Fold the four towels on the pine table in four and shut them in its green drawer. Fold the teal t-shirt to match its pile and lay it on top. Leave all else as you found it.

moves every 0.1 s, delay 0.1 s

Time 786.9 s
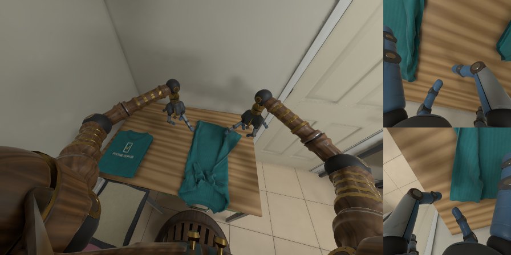C549 R591672389500600500489500599044t500468679i646500658m500532679r354500657e636612295 L471668411500600500433500425040t500530679i645500659m500470679r355500659e391606344 E511549

R495513506501517500500
R496512506501517500500
R496513506500517500500e490506507
R495512506500516500500
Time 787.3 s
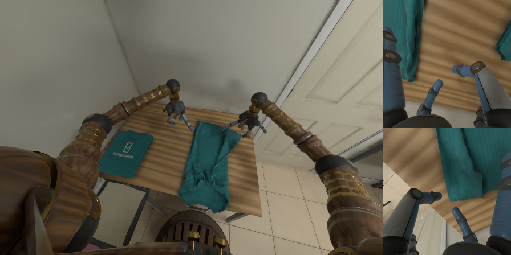C549 R589678392500600499516501599044t500468679i646500658m500532679r354500657e631616297 L471668411500600500433500425040t500530679i645500659m500470679r355500659e391606344 E511549

R496512506501516499500
R496513506501516500500
R496513506501517500500
R496512506501517500500
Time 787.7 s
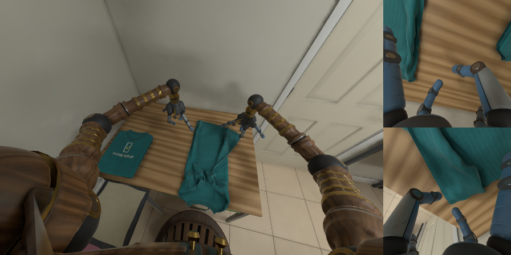C549 R587684395500600500540500591044t500468679i646500658m500532679r354500657e627620298 L471668411500600500433500425040t500530679i645500659m500470679r355500659e391606344 E511549

R495513505500516500500
R496513504500513500500
R498512503501510499500e492503505
R498512501501505500500
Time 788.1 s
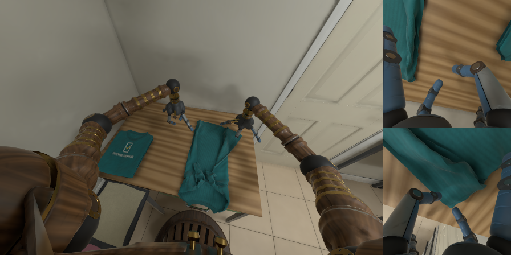C549 R586690397500600499559500581044t500468679i646500658m500532679r354500657e623623300 L471668411500600500433500425040t500530679i645500659m500470679r355500659e392606344 E511549

R500512500
R500513499
R500512499
R500510499
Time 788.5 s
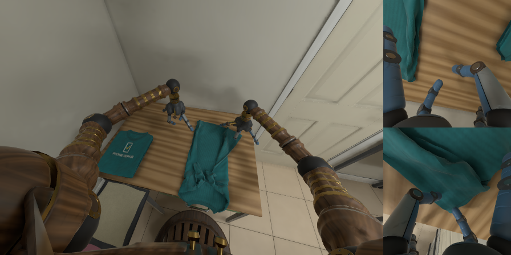C549 R586696398500600500559500581044t500468679i646500658m500532679r354500657e621625299 L471668411500600500433500425040t500530679i645500659m500470679r355500659e391606344 E511549

R500506499
R500503499
hold
hold
